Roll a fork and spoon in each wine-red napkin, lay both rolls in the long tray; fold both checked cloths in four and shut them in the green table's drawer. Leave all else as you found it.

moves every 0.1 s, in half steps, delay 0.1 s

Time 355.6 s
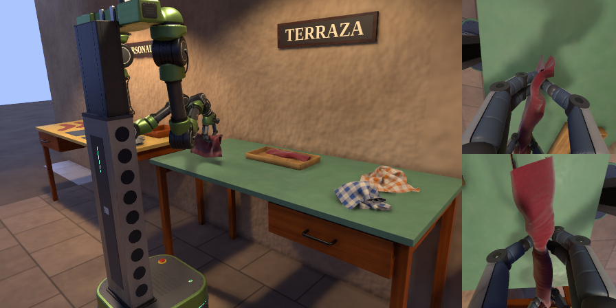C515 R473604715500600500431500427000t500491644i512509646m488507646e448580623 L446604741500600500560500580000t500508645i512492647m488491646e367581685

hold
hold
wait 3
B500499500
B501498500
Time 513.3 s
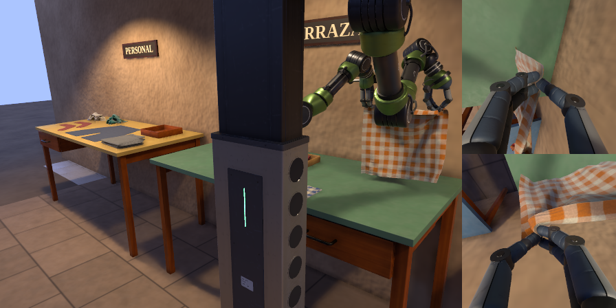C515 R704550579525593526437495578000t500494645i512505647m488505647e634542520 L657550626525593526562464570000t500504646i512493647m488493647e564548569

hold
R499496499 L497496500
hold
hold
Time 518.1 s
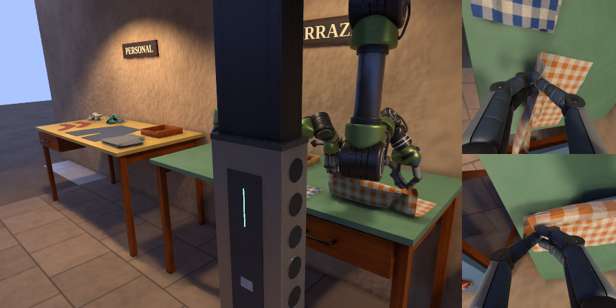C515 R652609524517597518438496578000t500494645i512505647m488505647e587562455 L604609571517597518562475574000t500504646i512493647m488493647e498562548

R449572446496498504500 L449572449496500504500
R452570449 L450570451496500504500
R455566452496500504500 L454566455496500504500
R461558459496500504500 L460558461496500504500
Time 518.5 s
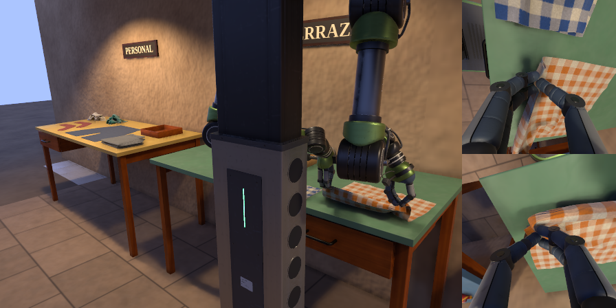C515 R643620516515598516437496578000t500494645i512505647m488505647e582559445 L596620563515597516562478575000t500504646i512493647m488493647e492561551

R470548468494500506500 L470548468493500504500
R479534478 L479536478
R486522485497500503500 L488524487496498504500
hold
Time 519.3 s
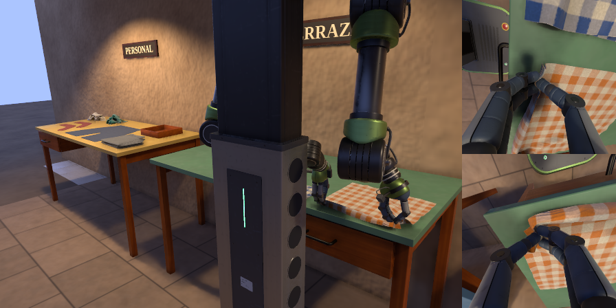C515 R637631509512598513438497578000t500494645i512505647m488505647e581557441 L590631556512598513563483576000t500504646i512493647m488493647e490560554

hold
Rt500516491i500486493m500486493 Lt500484490i500513494m500513493
Rt500502496i500500497m500499497 Lt500499496i500501497m500501497
Rt500486500i500515499m500514499 Lt500516500i500487500m500487500
Rt500481501i500520500m500520500 Lt500521501i500482501m500482501
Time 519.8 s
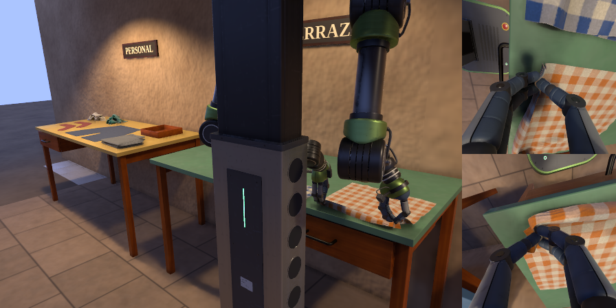C515 R637631509512598513438497578000t500493645i512505647m488505647e581557441 L590631556512598513563483576000t500505645i512493646m488493646e490560554

Rt500481502i500519501m500519501 L500500500t500521501i500483501m500482501
Rt500490501i500510501m500511501 Lt500511500i500491500m500490500
Rt500497500m500504500 Lt500503500i500497500m500496500
hold
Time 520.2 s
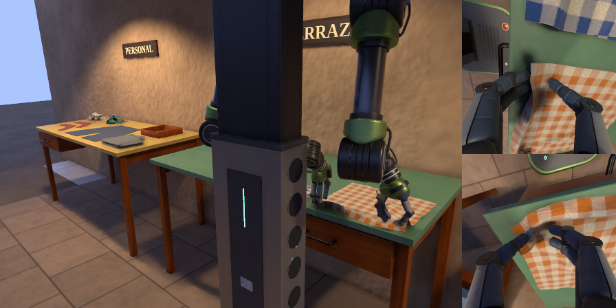C515 R637631509512598513438497578033t500474646i512525647m488524647e581557441 L590631556512598513563483576034t500526645i512476646m488476647e490560554

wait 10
R500500500 L500500500
hold
hold
R500496500 L501494499
R500490500497498500500 L500488500499500501500
R500478500 L500478500
R500470500496496501500 L500470500497500503500
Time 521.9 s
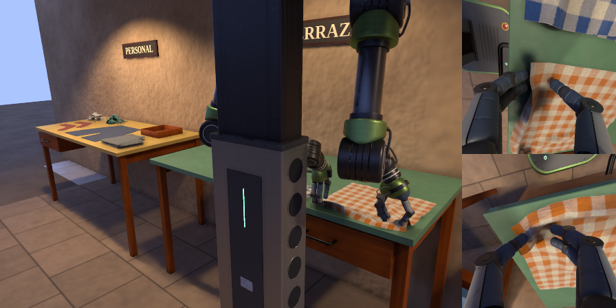C515 R637630509512599513438497578034t500474646i512525647m488525646e581557441 L590630556512599512563483576034t500526646i512475646m488474647e490560554

R501464501497494503500 L500466503497500503500
R503464503496488504500 L501464507496500504500
R507466513494480503500 L505468517
R511472523493470501500 L511472526496500504500
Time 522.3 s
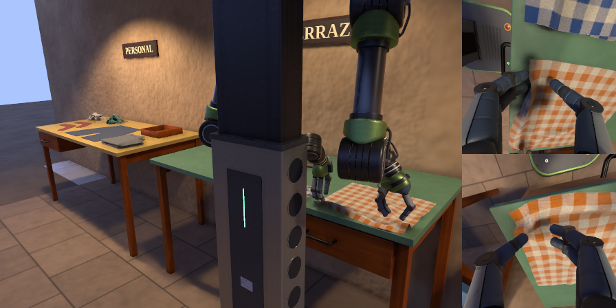C515 R638625509510599511435498576034t500474646i512525647m488525646e581558441 L590625556510599511563485576034t500526646i512475646m488474647e490560553

R515478530494460500500 L513478534496502504500
R517482536494454500500 L516480540
R520484539494450500500 L517482544497502503500
R520484542493450498500 L516484546498502504500
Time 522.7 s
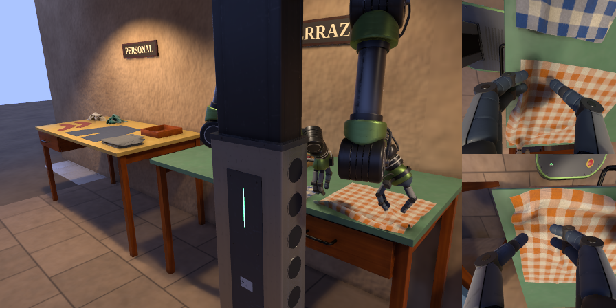C515 R640621513507599509421500562034t500474646i512525647m488525646e582558443 L592621561508599508564489576034t500526646i512475646m488474647e491560550

R519484540493450498500 L517484547497502506500
R519484540493450498500 L516484546
R519484540493450501500 L517484547496502504500
R520486539493450501500 L516486546
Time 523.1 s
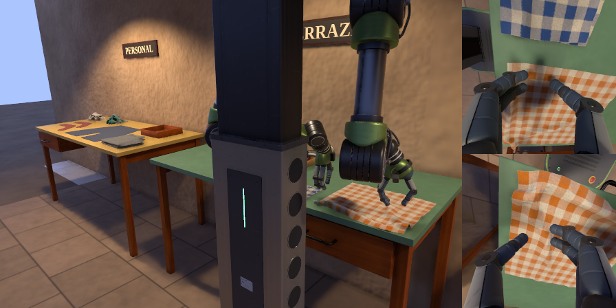C515 R643619520505600507407502537034t500474646i512525647m488525646e584560446 L595619569506600506565492576034t500526646i512475646m488474647e495561546

R520488539494450500500 L516488546497502503500
R520490539494450500500 L516490546497502503500
R519494537496450498500 L514496544497502503500
R519500537497450500500 L516500543497502503500
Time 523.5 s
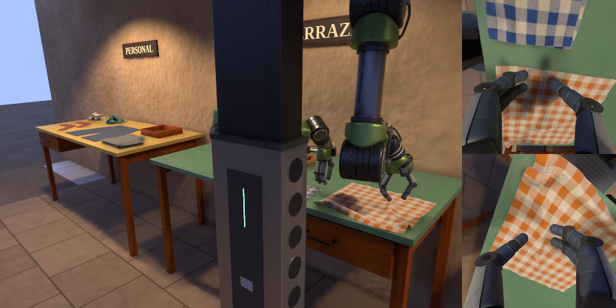C515 R646617527503600504401503510034t500474646i512525647m488525646e585561450 L598617576504600504566494575034t500526646i512475646m488474647e499562544

R519504534497448500500 L514504541
R519506534499448501500 L516504543499502501500
R520504536499448501500 L514506541499502501500
R519506534499450501500 L514506541
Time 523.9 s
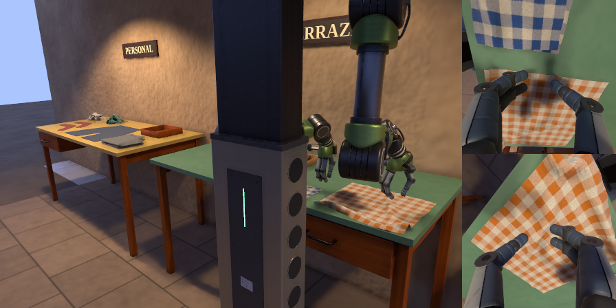C515 R649617533502600503402502481034t500474646i512525647m488525646e586562454 L600617583503600502567497574034t500526646i512475646m488474647e505563544

R519506534497450500500 L516506543500500503500
R519506534497450500500 L513506543497500503500
R519506534497452500500 L514504541
R519504532499454501500 L512506539497502503500
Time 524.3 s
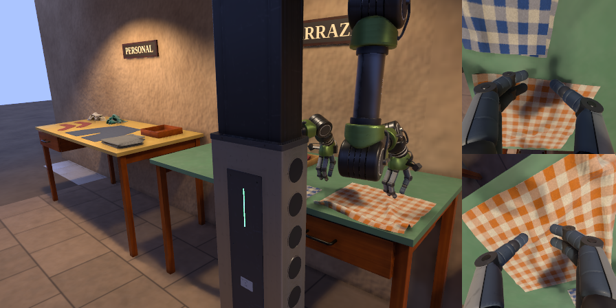C515 R653618538500600501411501454034t500474646i512525647m488525646e588563458 L603618590501600501567498574034t500526646i512475646m488474647e510564545

R513502526500462500500 L511502531
R509502516500472500500 L507502521
R504500510500484500500 L503500511
hold
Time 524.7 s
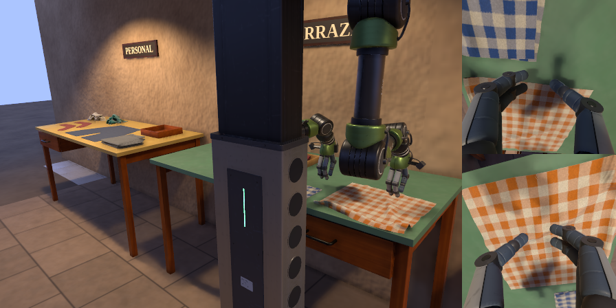C515 R655619543500600500424500435034t500474646i512525647m488525646e590563462 L605619596500600500568500573034t500526646i512475646m488474647e515564547

hold
hold
hold
B498497500
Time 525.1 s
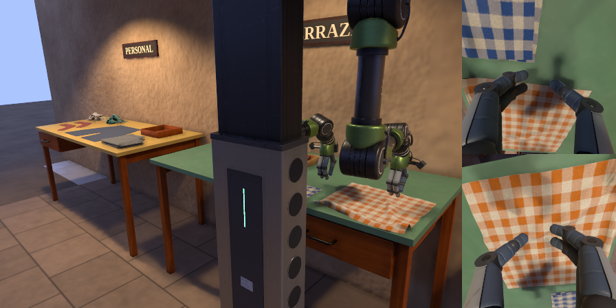C515 R656619544500600500426500433034t500474646i512525647m488525646e591563463 L605619597500600500568500573034t500526646i512475646m488474647e515564547

B493485500
B486470500
B481460501
L506494486 B481460501
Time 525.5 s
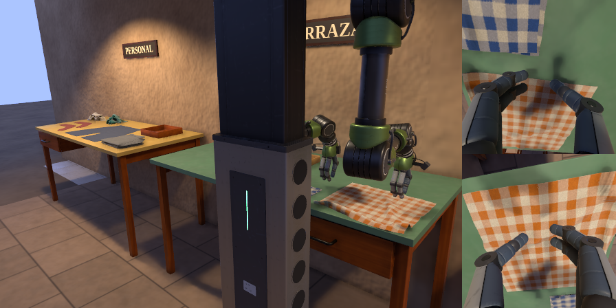C515 R658619537500600499426500433034t500474646i512525647m488525646e593563457 L607620590500600499568500574034t500526646i512475646m488474647e517564541

B485469500
B492484500
hold
hold
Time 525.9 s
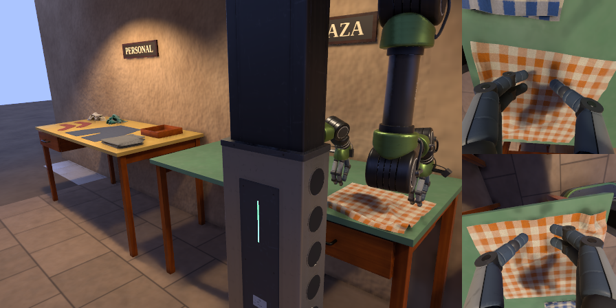C515 R664619522499600501426500433034t500474646i512525647m488525646e598563444 L613619575500600501568499574034t500526646i512475646m488474647e522564527

hold
hold
hold
hold
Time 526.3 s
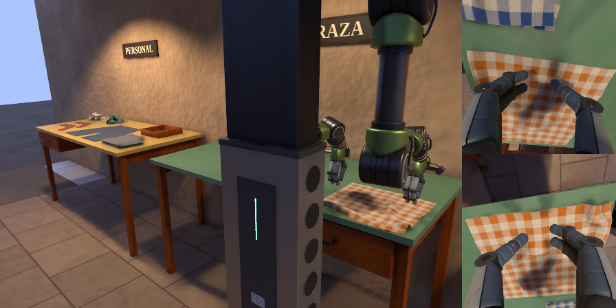C515 R662619526500600500426500433034t500474646i512525647m488525646e598563445 L612620579500600500568500574034t500526646i512475646m488474647e522564528

hold
hold
hold
hold
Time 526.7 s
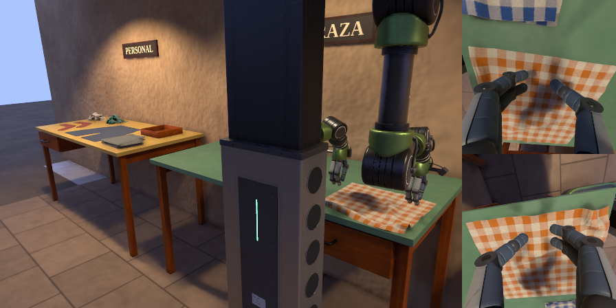C515 R663619525500600500426500433034t500474646i512525647m488525646e598563444 L612619578500600500568500574034t500526646i512475646m488474647e522564528

R499498499
hold
hold
R497506500 L499506499500502500500
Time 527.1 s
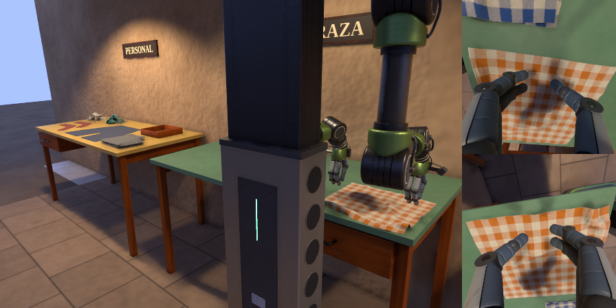C515 R663619525500600500426500433034t500474646i512525647m488525646e598563444 L612619578500600500568500574034t500526646i512475646m488474647e522564528

R496516501 L499516501
R494530503 L497530503500506500500
R491542503 L498540504500508500500
R491548503 L497548503500510500500
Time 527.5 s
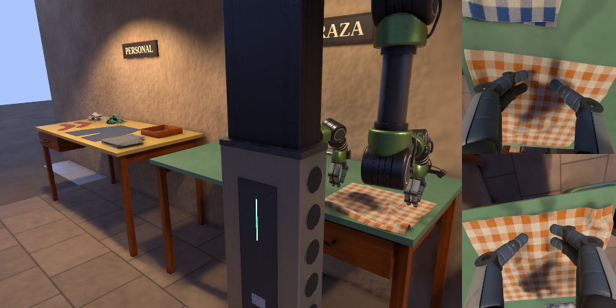C515 R662622525500600500426500433034t500474646i512525647m488525646e598563444 L612622578500600500569500572034t500526646i512475646m488474647e522564528

R491548503 L497548503500508500500
R493542501 L497542503501506499500
R494534500 L499534501
R497526500 L499526501
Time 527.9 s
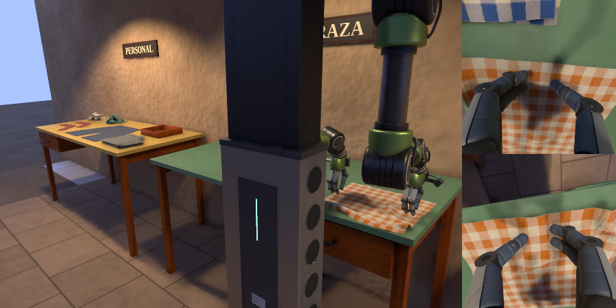C515 R661630526500600500426500433034t500474646i512525647m488525646e598563445 L612630579500600500572500569034t500526646i512475646m488474647e523564528

R497520500 L499520499500502500500
R499514499 L499514499
R499510499 L499510499
hold
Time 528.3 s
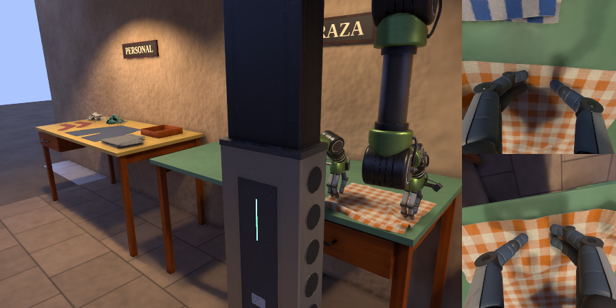C515 R661633526500600500426500433034t500474646i512526647m488525646e598564445 L612633579500600500573500568034t500526646i512475646m488474647e523564528

hold
hold
Rt500505500i500495500m500495500 Lt500495500i500505500m500505500
R499504499
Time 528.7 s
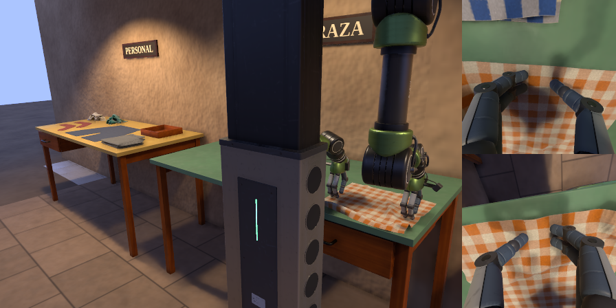C515 R661633526500600500426500433034t500474645i512525647m488525646e599563445 L612634579500600500573500568034t500526646i512475646m488475647e523564528

Rt500505500i500495500 Lt500495500m500505500
Rt500505500i500495500m500495500 Lt500495500i500504500m500505500
Rt500505500i500495500m500495500 Lt500495500i500504500m500505500
Rt500505500i500495500 Lt500495500i500504500m500505500
